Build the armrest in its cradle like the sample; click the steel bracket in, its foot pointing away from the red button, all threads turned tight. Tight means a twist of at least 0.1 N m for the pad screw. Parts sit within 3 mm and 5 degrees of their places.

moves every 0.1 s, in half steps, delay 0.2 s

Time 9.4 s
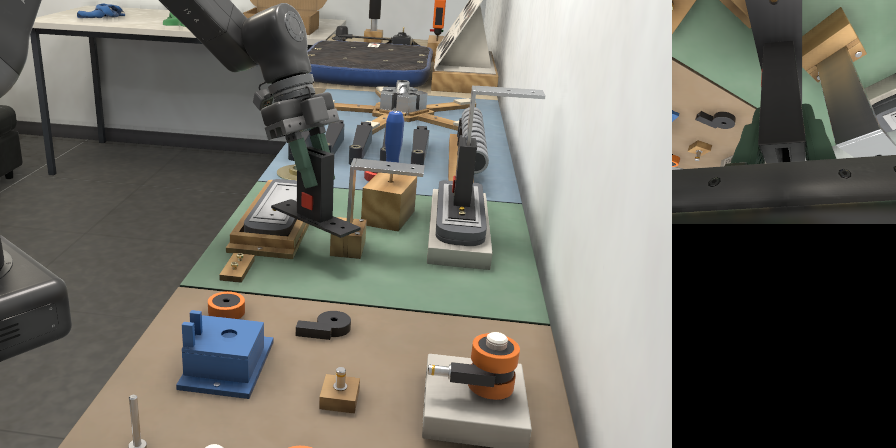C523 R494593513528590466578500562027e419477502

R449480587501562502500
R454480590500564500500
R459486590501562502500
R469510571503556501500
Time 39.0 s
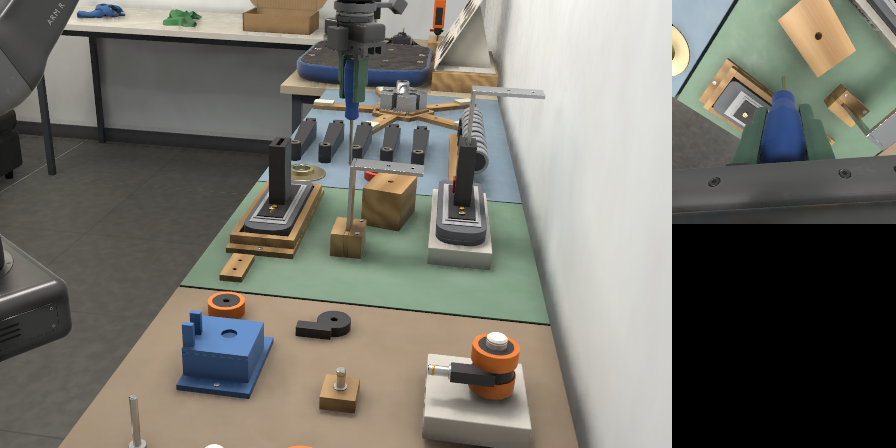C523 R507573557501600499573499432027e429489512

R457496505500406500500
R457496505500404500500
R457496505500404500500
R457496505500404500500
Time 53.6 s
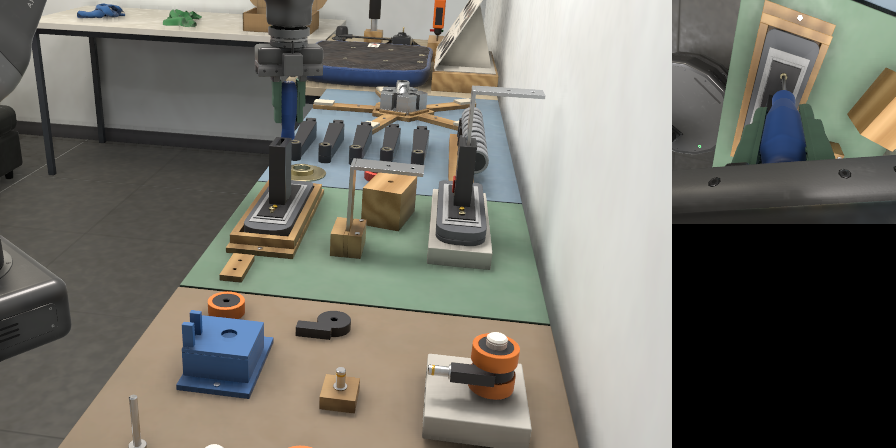C523 R481585561500600500600500503027e417481512

R497504499502618499500
R497504499502618499500
R498504501500618500500
R498504501500618500500
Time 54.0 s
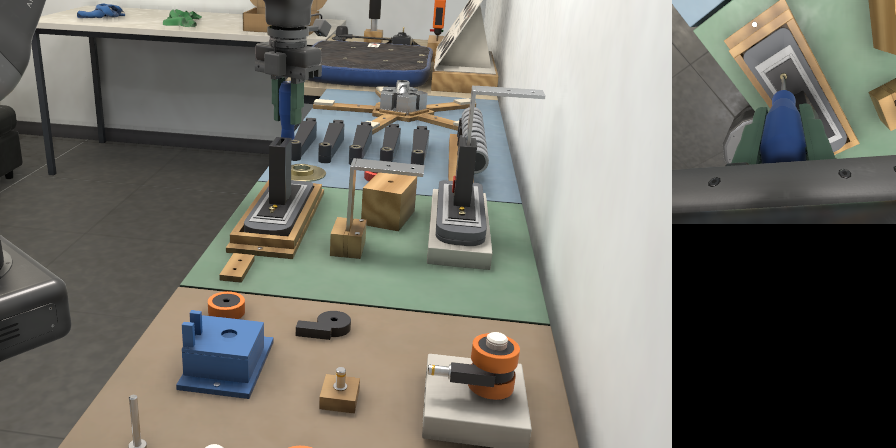C523 R481585561500600500568500426027e416481512

R497504499502618499500
R497504499502618499500
R500504500500618500500
R500504500500618500500
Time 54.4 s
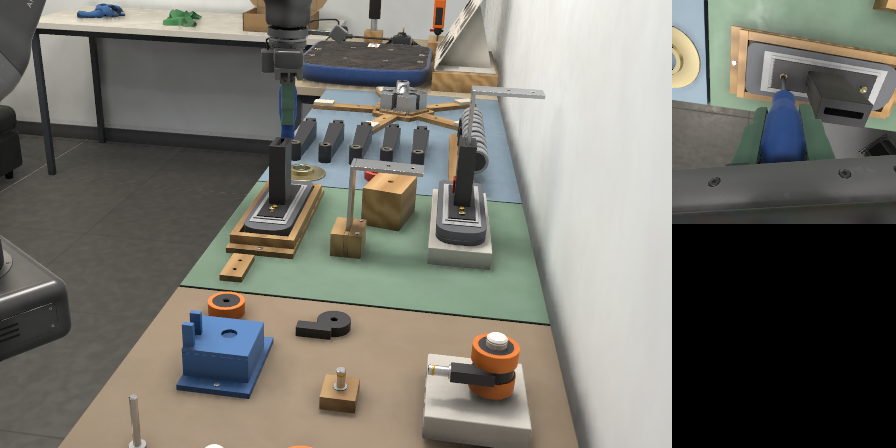C523 R481585561500600500489500401027e416481512

R499504498502618499500
R499504498502610499500
R498504501500570500500
hold
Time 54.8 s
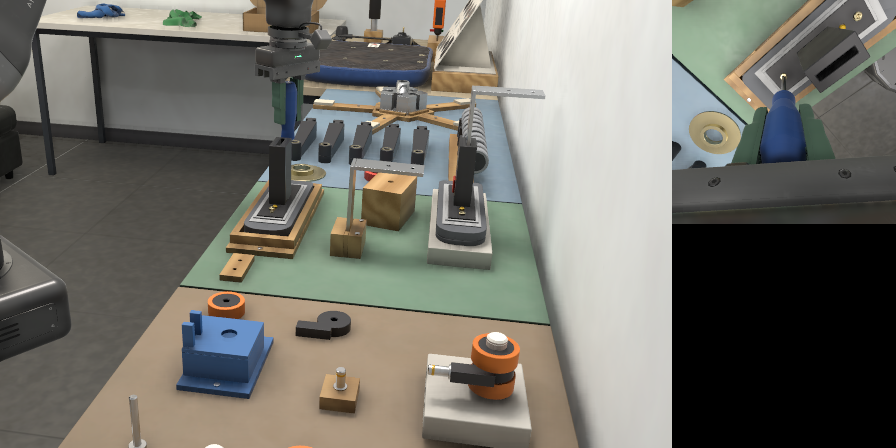C523 R481585561500600500419500442027e417481512

R497504499
hold
R499502498
R499496498500498500500
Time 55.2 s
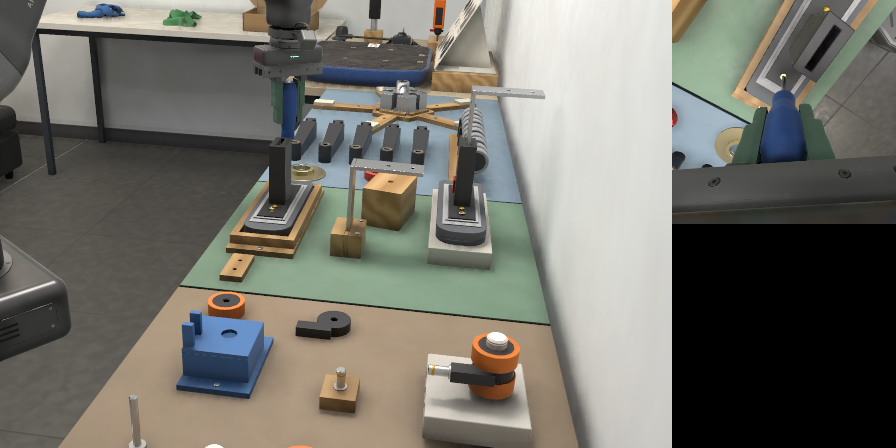C523 R481585561500600500413500451027e417481512

R497488499500486500500
R497486497500448500500
R497492497500408500500
R499498498500390500500
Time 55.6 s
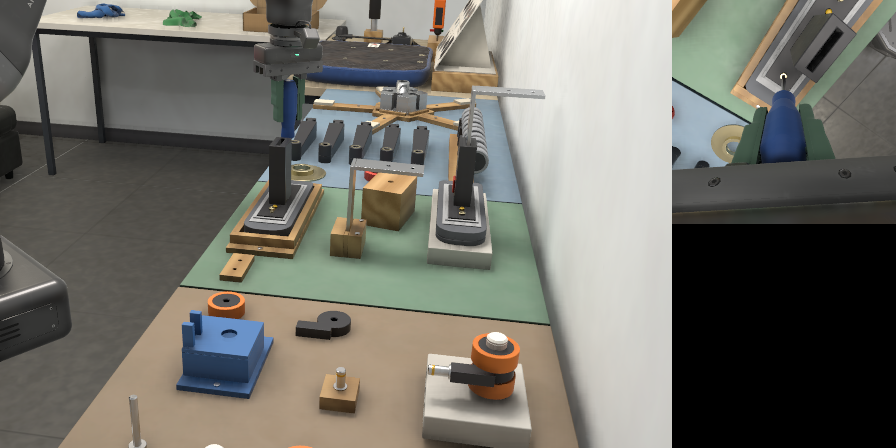C523 R481583561500600500423500437027e416481511

R499498498500386500500
R499498498500386500500
R499498496500386500500
R499498498500386500500
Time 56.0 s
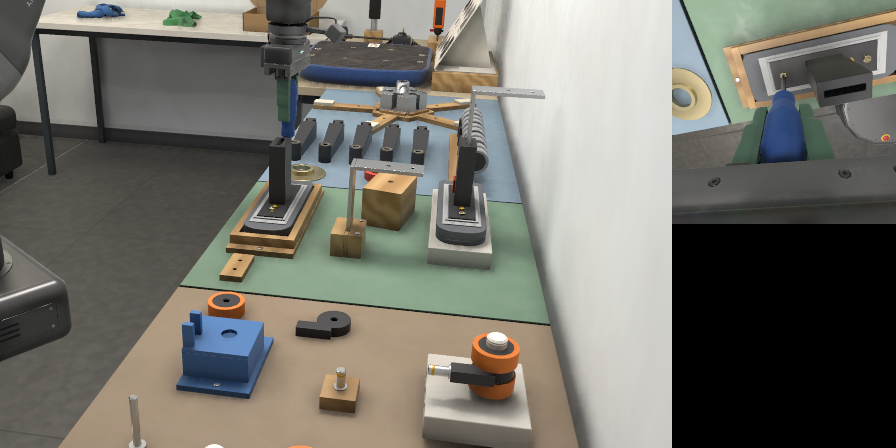C523 R481583561500600500495500400027e416481511

R499498498500386500500
R499498498500386500500
R501498497500386500500
R501498497500386500500
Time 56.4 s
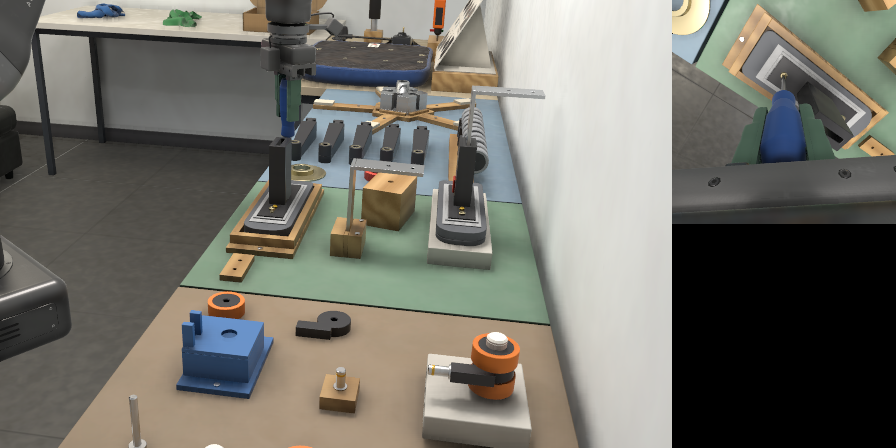C523 R481583561500600500571500430027e416481511

R499500498500386500500
R500498500500384500500
R500498500500384500500
R500498500500386500500
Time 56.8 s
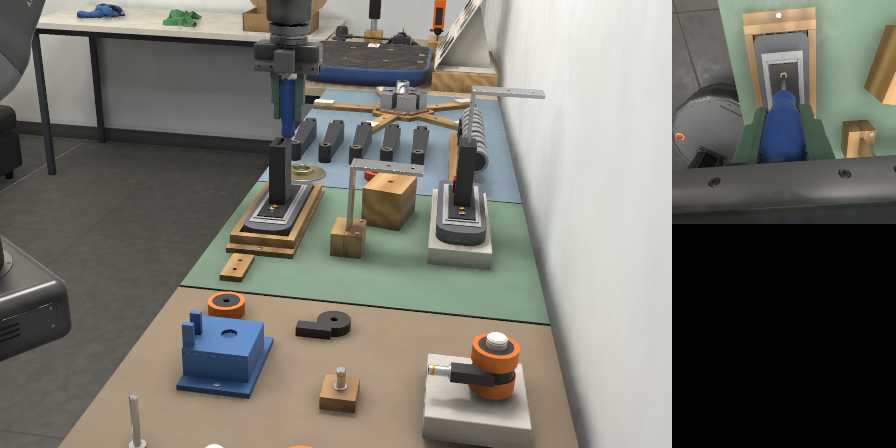C523 R481583561500600500600500507027e416481511

R499498498500386500500
R500498500500386500500
R498498501500386500500
R498498501500386500500
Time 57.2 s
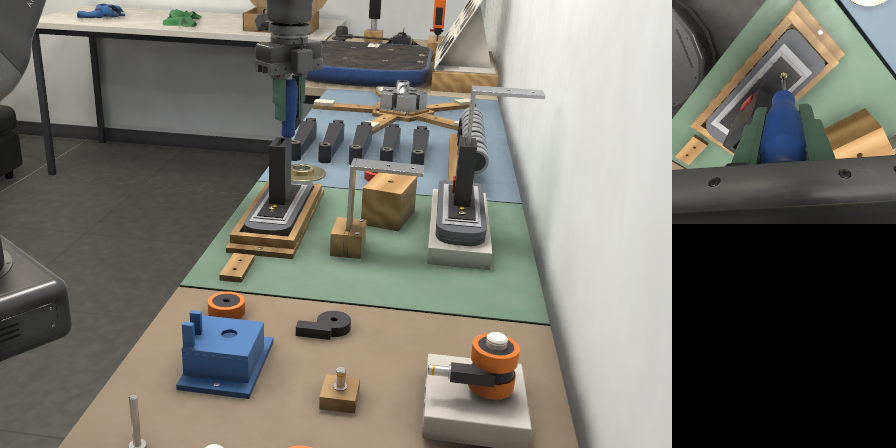C523 R482583561500600500560500580027e416481512

R497498499500386500500
R497498499500386500500
R497500499500392500500
R499506498502432499500
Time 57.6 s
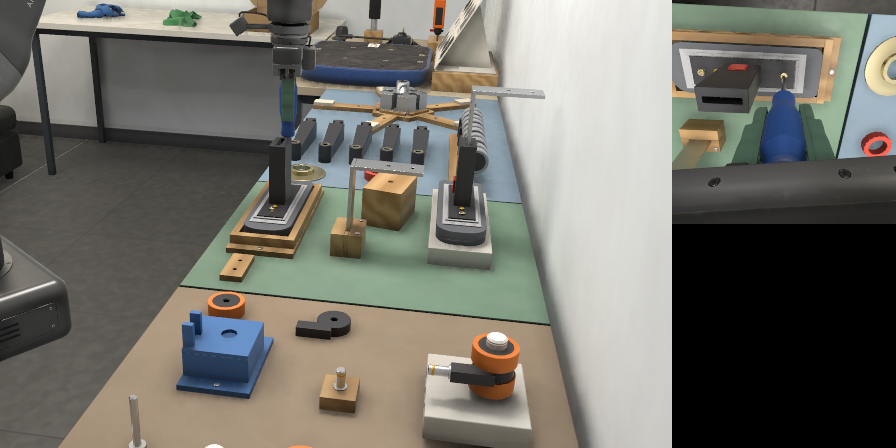C523 R481583561500600499480501598027e416481512

R499512498502484499500
R499510498500544500500
R499504498500590500500
R499504498501612502500
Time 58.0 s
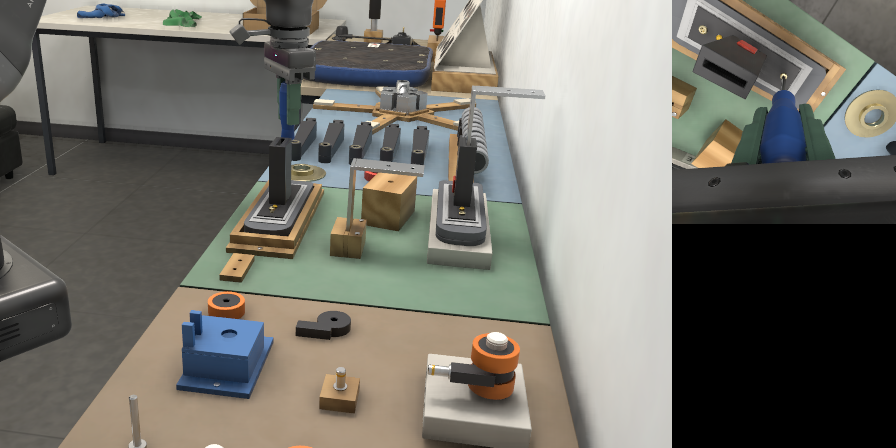C523 R481585561501600500465500594027e417481512

R499504498501616502500
R497504499500616500500
R497504499500618500500
R497504499500618500500
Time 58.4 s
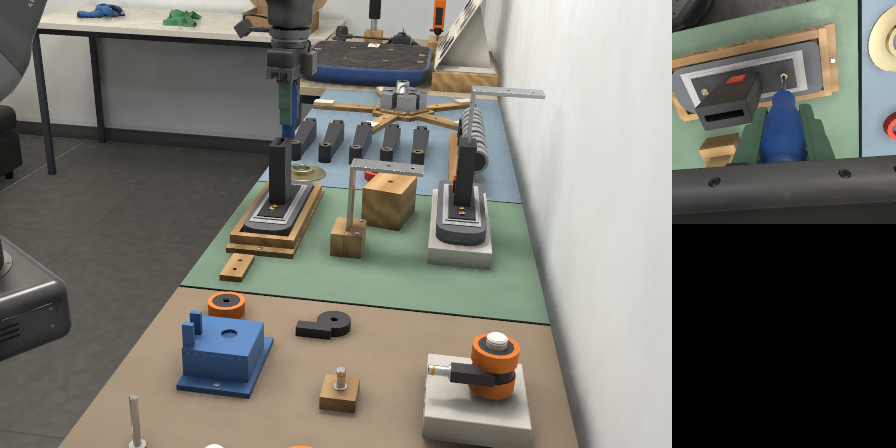C523 R482585561500600500545500589027e417481512

R497504499502618499500
R497504499502618499500
R497504499502618499500
R497504499502616499500
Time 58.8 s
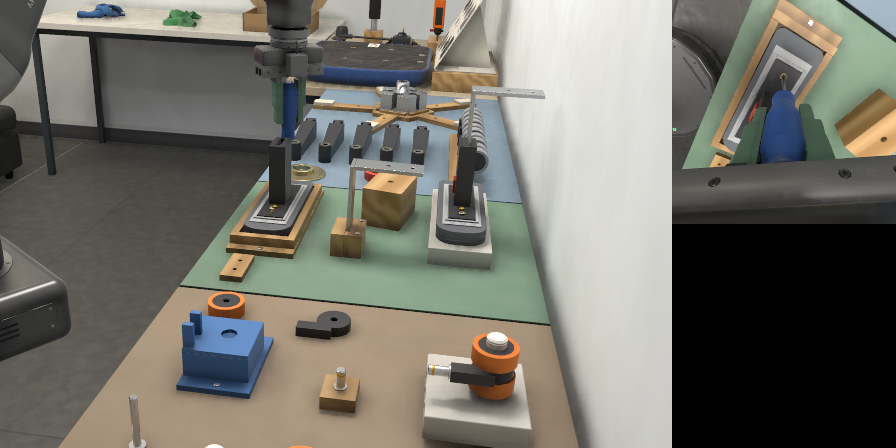C523 R481585561500600499597500524027e417481512

R497504499502616499500
R497504499502618499500
R498504501502618499500
R498504501502618499500
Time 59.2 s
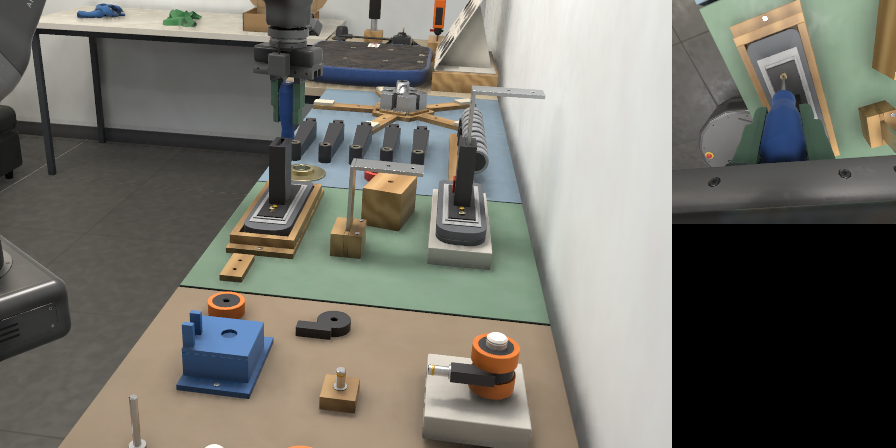C523 R481585561500600500582500443027e417481512

R498504501502618499500
R500504500502618499500
R500504500502616499500
R500504500500616500500
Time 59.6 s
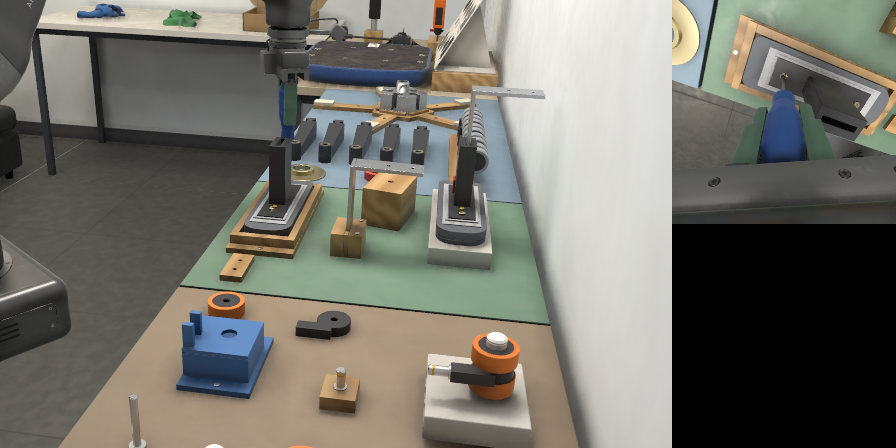C523 R481585561500600500510500400027e417481512

R498504501500618500500
R497504499499618498500
R497504499501610497500
R499504498500570500500
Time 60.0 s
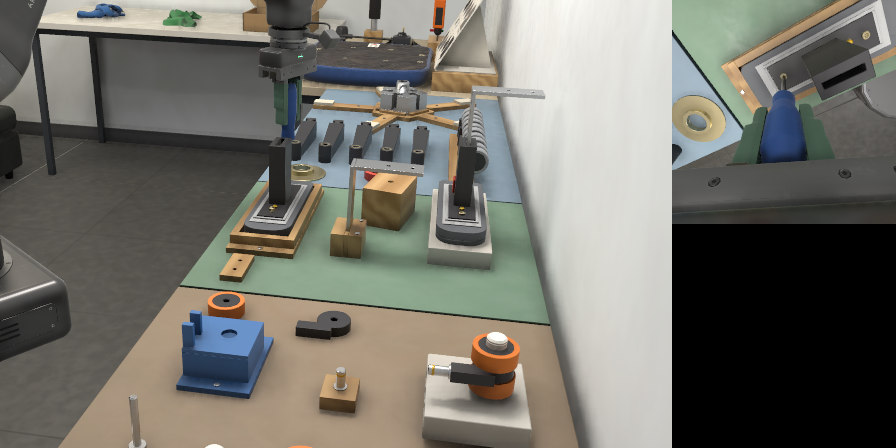C523 R481585561500600500432500427027e417481512

R499504498500528500500
hold
hold
R499496498500496500500
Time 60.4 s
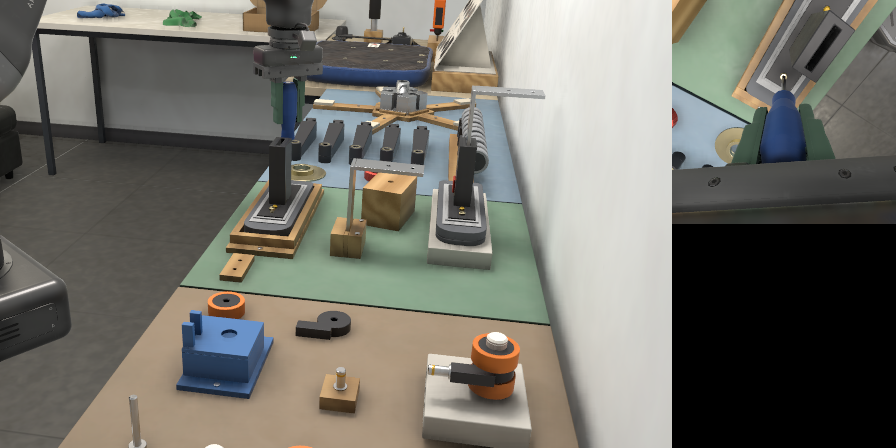C523 R481585561500600500412500452027e417481512

R499488498500484500500
R499488496500446500500
R497492497500408500500
R497496499500390500500
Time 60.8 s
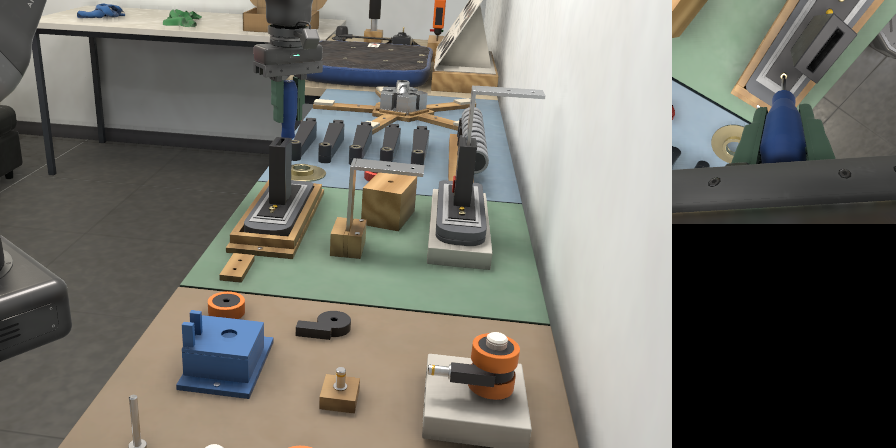C523 R481584561500600500423500436027e416481511

R499498498500388500500
R499498498500386500500
R499498498500386500500
R499498498500386500500
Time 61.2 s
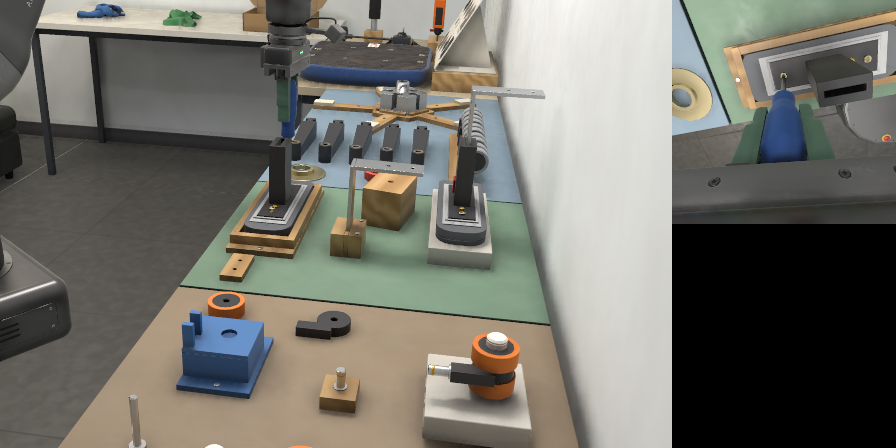C523 R481584561500600500495500400027e416481511

R499498498500386500500
R499498498500386500500
R501498497500386500500
R501498497500386500500
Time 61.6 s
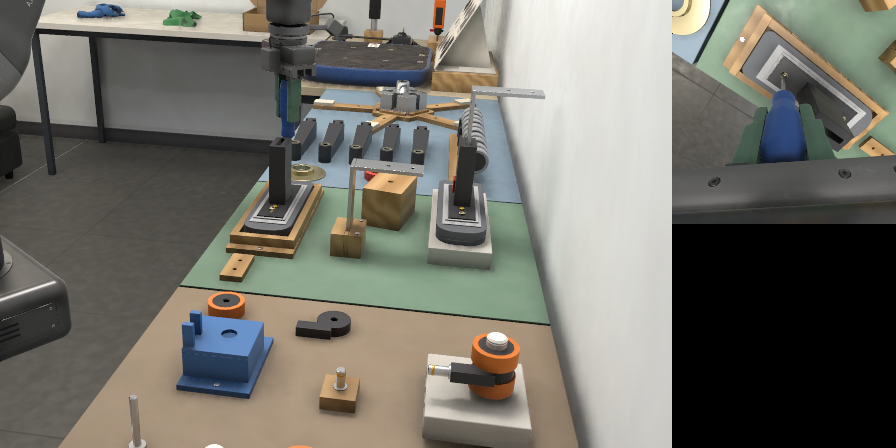C523 R481584561500600500571500430027e416481511

R499500498500386500500
R499500498500384500500
R500498500500384500500
R500498500500386500500
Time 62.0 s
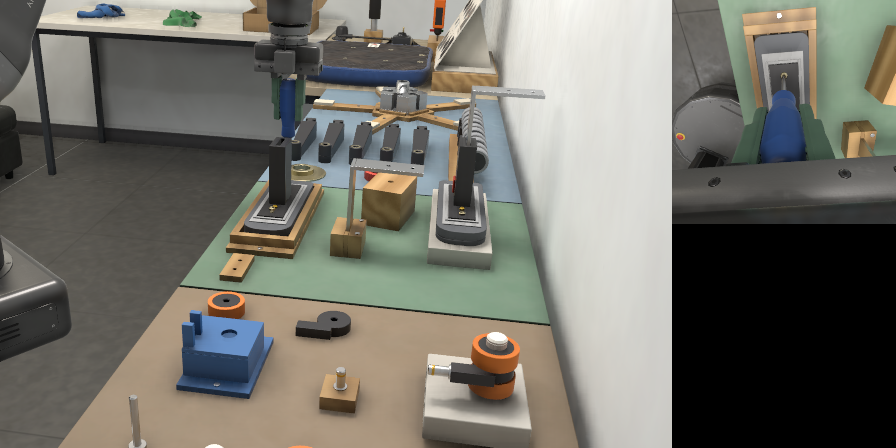C523 R481584561500600500600500507027e416481511

R498498501502386499500
R497498499502386499500
R499498498500386500500
R500498500500386500500
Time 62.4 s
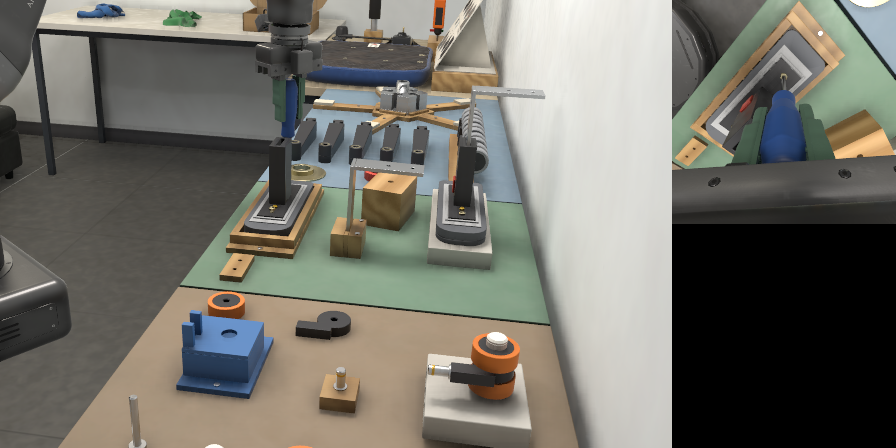C523 R481584561500600500560500580027e416481511

R500498500500386500500
R497498499500386500500
R497500499500392500500
R497506499502432499500
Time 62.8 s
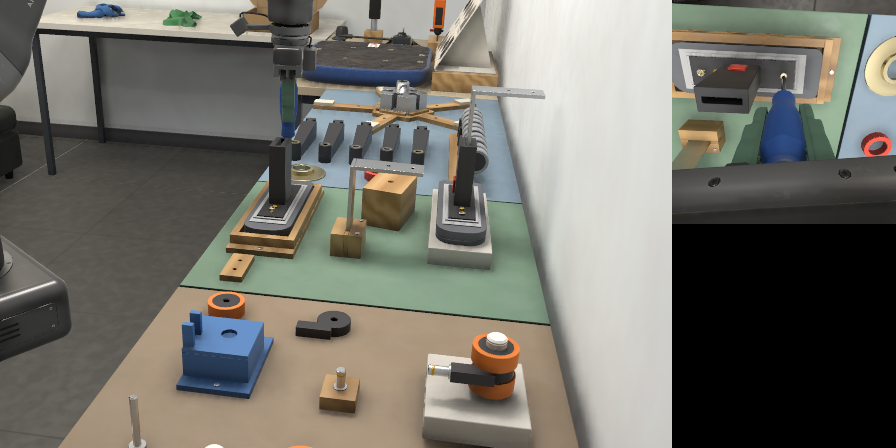C523 R482584561500600500480500598027e417481512

R497512499502484499500
R499510498500544500500
R499504498500590500500
R499504498501612502500
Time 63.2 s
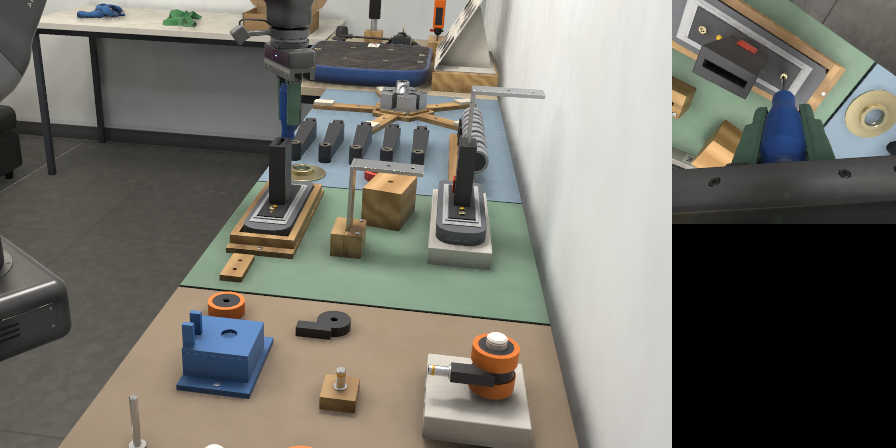C523 R482585561501600500465500594027e417481512

R499504498500616500500
R497504499500618500500
R497504499500618500500
R497504499502618499500
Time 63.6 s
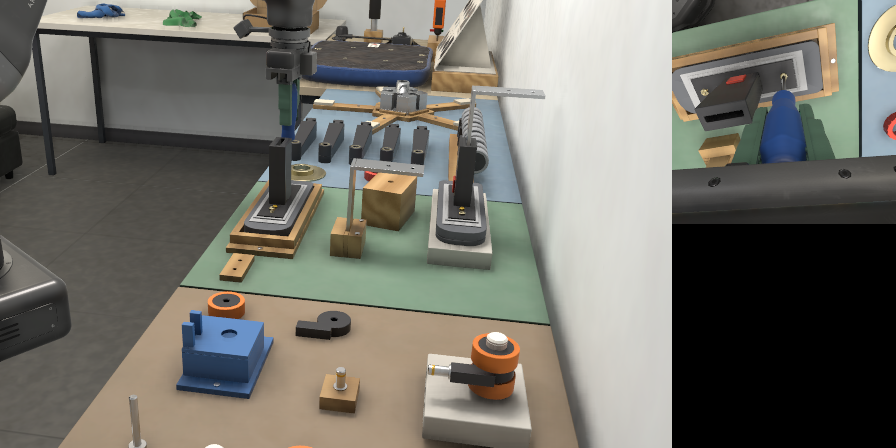C523 R482585561500600500546500589027e417481512

R497504499502616499500
R497504499502616499500
R497504499503618501500
R497504499503618501500
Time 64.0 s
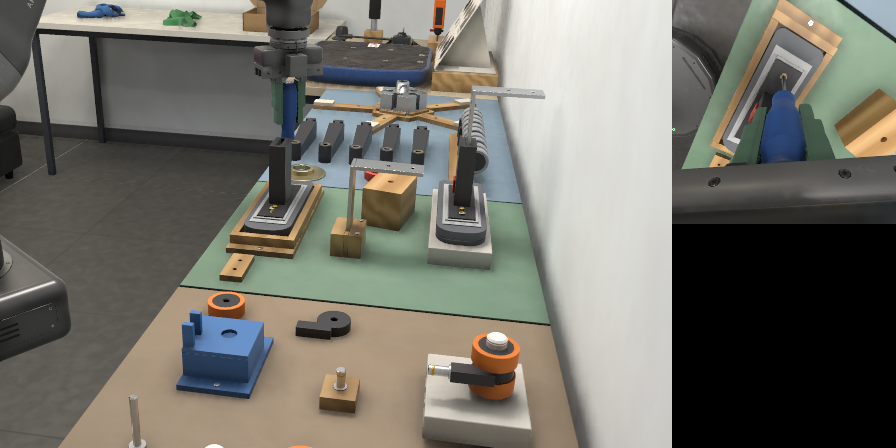C523 R481585561500600499597500524027e417481512

R497504499502618499500
R497504499500618500500
R498504501500618500500
R498504501502616499500
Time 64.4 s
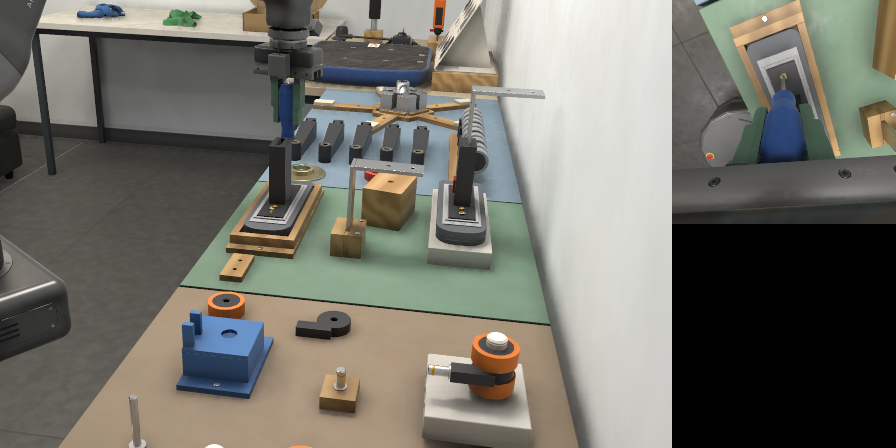C523 R481585561500600500582500442027e417481512

R497504499502616499500
R497504499502618499500
R500504500500618500500
R500504500500618500500
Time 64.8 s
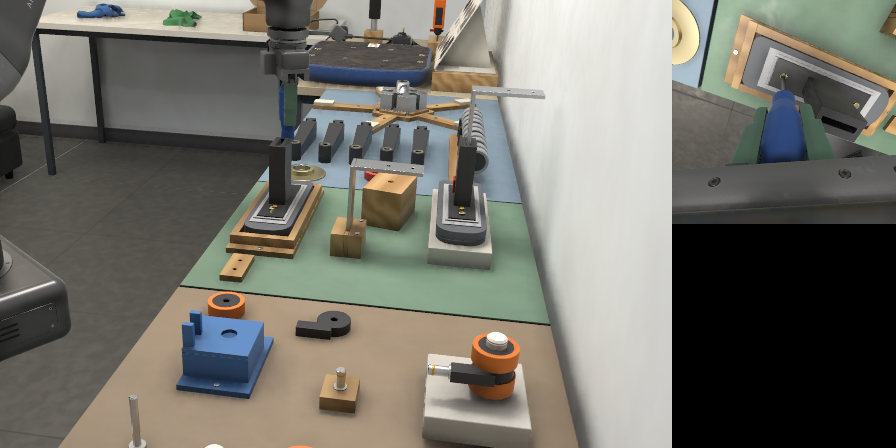C523 R481585561500600500510500401027e417481512

R500504500500618500500
R497504499501618497500
R497504499499610498500
R499504498500570500500
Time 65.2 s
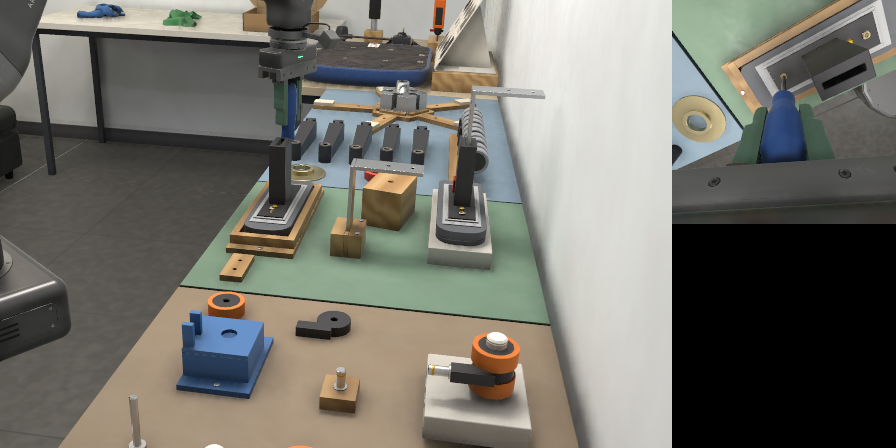C523 R481585561500600500431500427027e417481512

hold
hold
hold
R497496499500498500500
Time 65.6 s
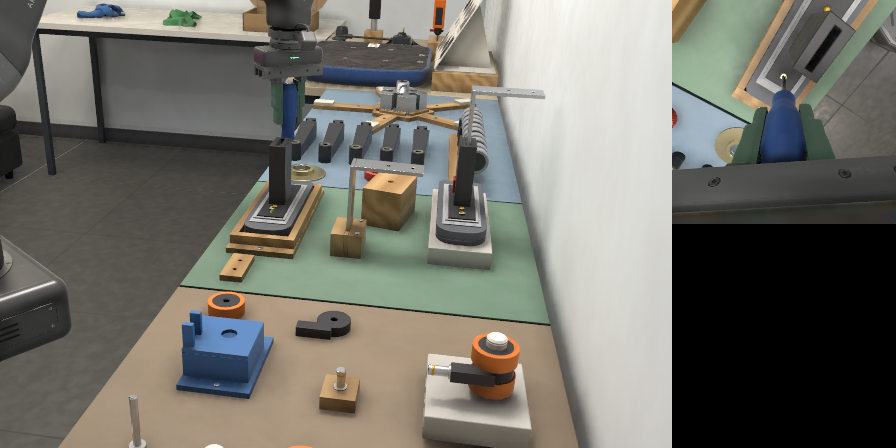C523 R481585561500600500413500451027e417481512

R497488499500486500500
R497488497500448500500
R499492496500408500500
R499496498500390500500
R499498498500386500500
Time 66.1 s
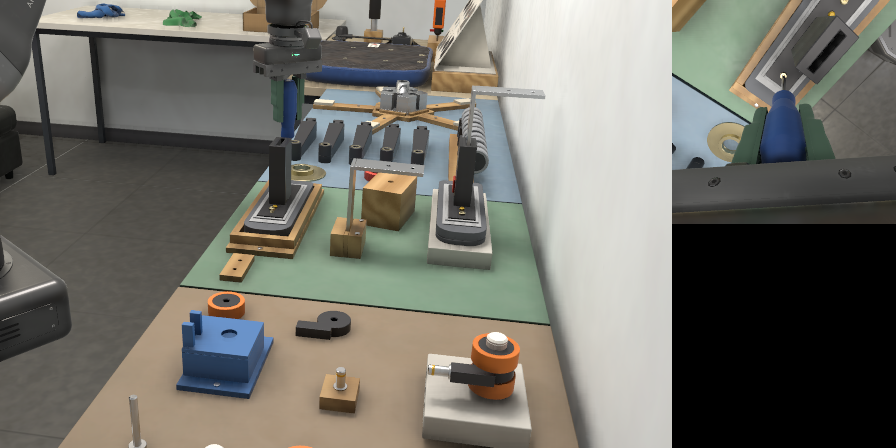C523 R481584561500600500429500430027e416481512

R499498498500386500500
R499498498500386500500
R499498498500386500500
R499498498500386500500
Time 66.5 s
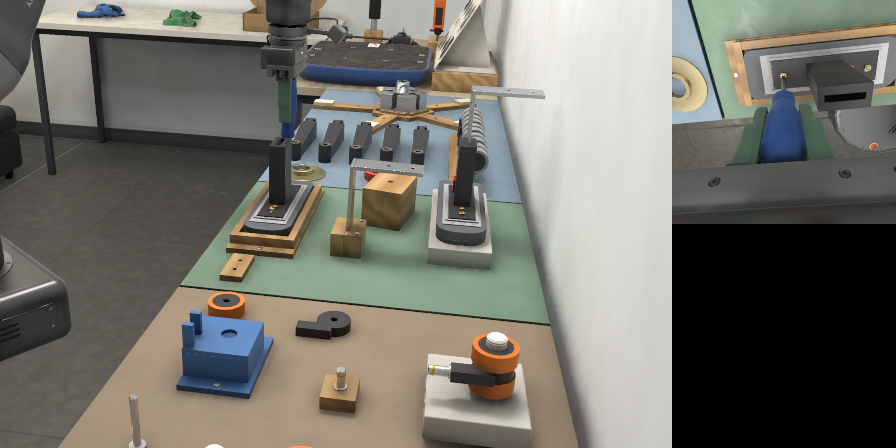C523 R481584561500600500505500400027e416481511

R501498497500386500500
R501498497500384500500
R499498498500384500500
R499498498500386500500
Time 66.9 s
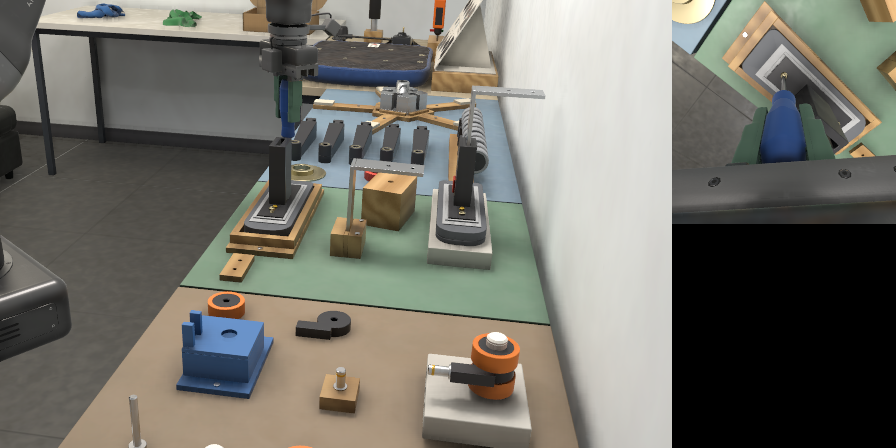C523 R481584561500600500578500438027e416481511

R499498498500386500500
R500498500500386500500
R500498500502386499500
R500500500502386499500
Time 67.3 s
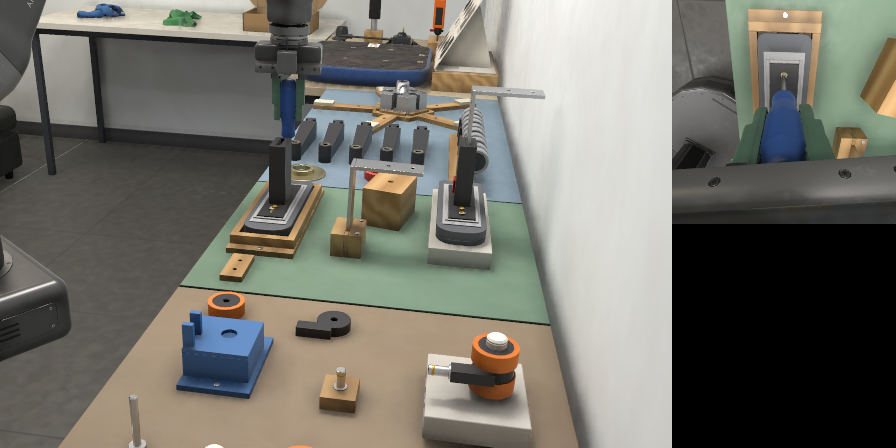C523 R481584561500600500598500518027e416481512

R499498498500386500500
R498498501500386500500
R498498501500386500500
R497498499500386500500
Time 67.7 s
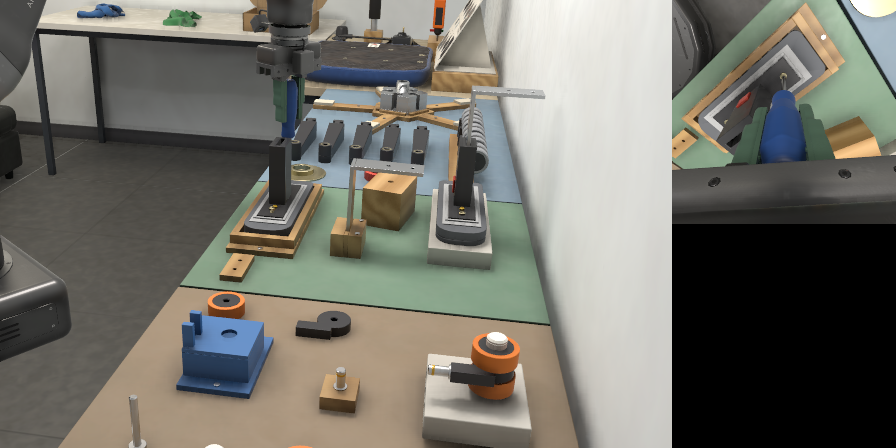C523 R482584561500600500552500586027e417481512

R497498499500384500500
R498500501502392499500
R498508501502432499500
R499512498500484500500
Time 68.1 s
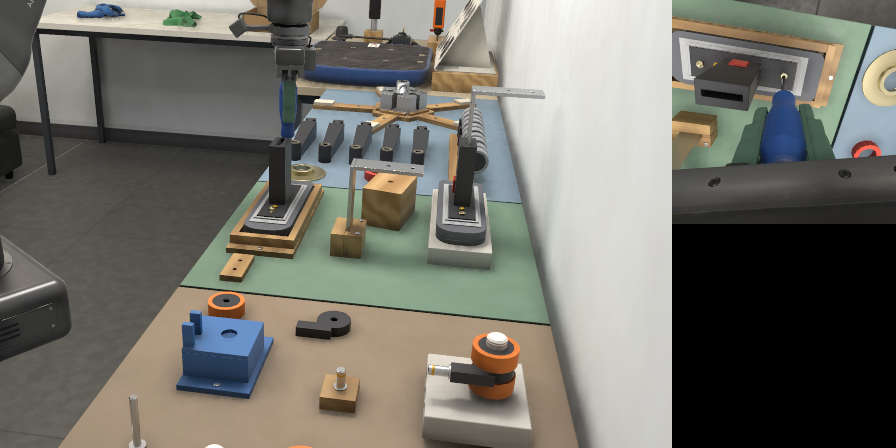C523 R481584561500600500470500595027e417481512

R499510498500544500500
R499504498500590500500
R499504498500612500500
R499504498500616500500
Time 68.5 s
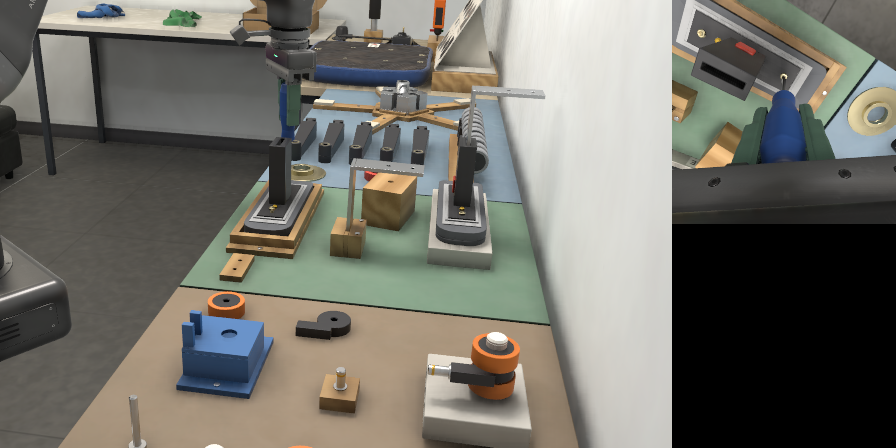C523 R482585561500600500473500596027e417481512

R499504496502618499500
R497504497502618499500
R497504499500618500500
R497504499500618500500
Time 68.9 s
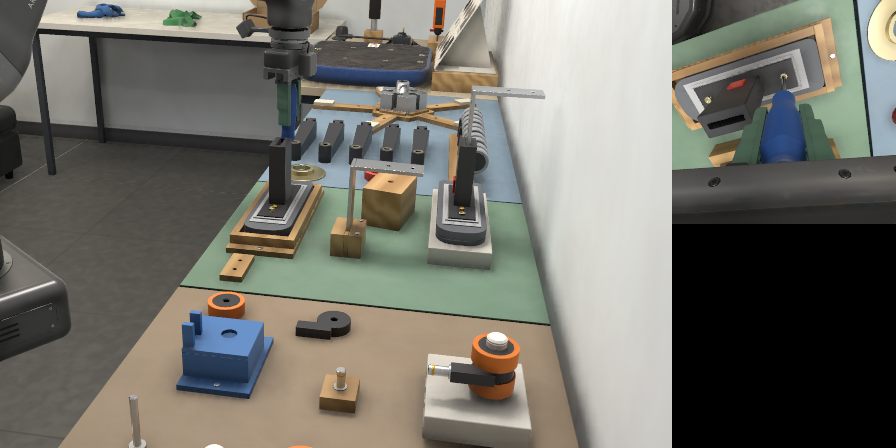C523 R482585561500600500555500584027e417481512

R497504499502618499500
R497504499502616499500
R499504498502616499500
R499504498502618499500
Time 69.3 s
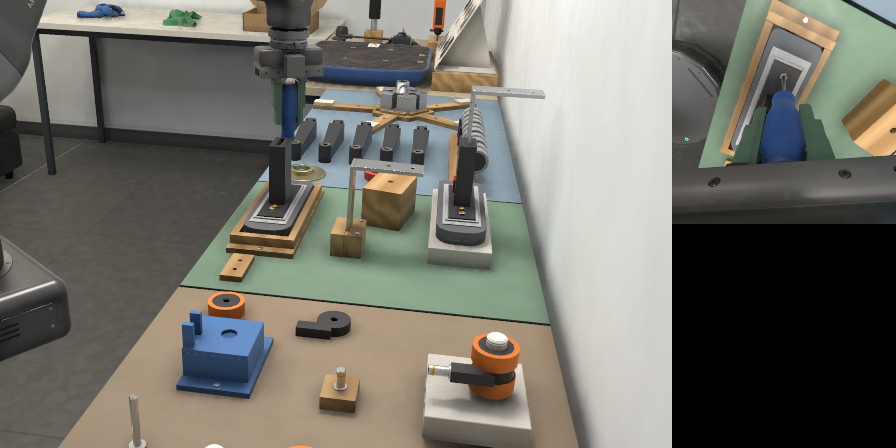C523 R481585561500600500599500513027e417481512

R497504499502618499500
R497504499500618500500
R498504501500618500500
R497504499502618499500
